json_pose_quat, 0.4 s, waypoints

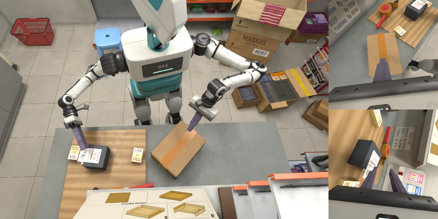R 344 -485 149, 92 14 -38, 38 4 93, 45. L 430 61 228, 26 -43 -86, -85 -52 0, 0. Base. Camera 733 -180 1124, -44 14 -89, 29 96 1
{"right": {"position": [0.344, -0.485, 0.149], "rotation": [0.359, 0.547, 0.624, 0.427], "gripper": 0.045}, "left": {"position": [0.430, 0.061, 0.228], "rotation": [0.127, 0.841, -0.474, 0.228], "gripper": 0.000}, "base": [0.000, 0.000, 0.000]}

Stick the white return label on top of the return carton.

{"right": {"position": [0.293, -0.523, 0.140], "rotation": [0.378, 0.538, 0.618, 0.432]}}
